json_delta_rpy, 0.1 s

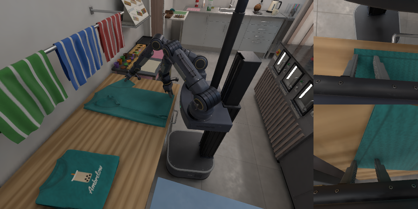R 691 -357 838, 58 -21 -79, 35 94 0, 38. L 242 -162 837, -33 6 -94, 18 98 0, 34. Base. Camera 273 809 1650, 7 -72 -69, -99 -10 0

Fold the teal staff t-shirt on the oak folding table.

{"right": {"position": {"x": 1.3, "y": 4.2, "z": -0.1}, "grip": 0.26}, "left": {"position": {"x": 1.2, "y": 3.5, "z": 0.0}, "grip": 0.00}}
